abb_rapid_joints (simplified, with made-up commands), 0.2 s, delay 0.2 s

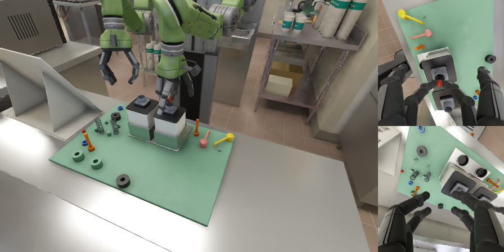R joints -10 -28 58 94 131 139 25, 451 -119 1054, 25 11 -96, -39 92 0, 43, tips 18 -29 146, 18 30 147, -18 29 147, -18 -29 147. L joints -18 -17 74 53 126 141 -59, 471 66 1023, -1 -1 -100, 93 -38 0, 126, tips 18 80 145, 18 -74 147, -18 -16 149, -18 11 148. Torso joints 844. Base. Camera 965 235 1353, -75 -17 -64, -25 97 4
T_ROB_R: MoveAbsJ [-9.5,-28.1,58.5,93.8,130.7,139.2,24.7], v10, fine, tool0;
T_ROB_R: g_MoveTo 42.6;
T_ROB_R: Set_thumb [18.5,-29.1,146.2];
T_ROB_R: Set_index [18.4,29.6,146.9];
T_ROB_R: Set_middle [-18.4,28.8,146.5];
T_ROB_R: Set_ring [-18.4,-29.0,146.6];
T_ROB_L: MoveAbsJ [-18.2,-16.8,73.6,52.8,125.9,141.1,-58.6], v10, fine, tool0;
T_ROB_L: g_MoveTo 126.1;
T_ROB_L: Set_thumb [18.1,80.2,144.9];
T_ROB_L: Set_index [18.4,-73.8,147.1];
T_ROB_L: Set_middle [-18.4,-16.5,148.6];
T_ROB_L: Set_ring [-18.4,10.6,147.7];
Set_torso [843.8];
Set_base [0.0,0.0,0.0];

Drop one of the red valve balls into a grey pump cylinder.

T_ROB_R: g_MoveTo 42.7;
T_ROB_R: Set_index [18.4,30.0,146.6];
T_ROB_R: Set_middle [-18.4,28.4,146.8];
T_ROB_R: Set_ring [-18.4,-29.3,146.7];
T_ROB_L: MoveAbsJ [-18.1,-16.6,72.0,53.5,127.1,139.7,-57.7], v40, fine, tool0;
T_ROB_L: Set_index [18.4,-73.7,147.1];
T_ROB_L: Set_middle [-18.4,-14.2,148.0];
T_ROB_L: Set_ring [-18.4,8.4,146.9];
Set_base [0.0,-0.1,0.0];
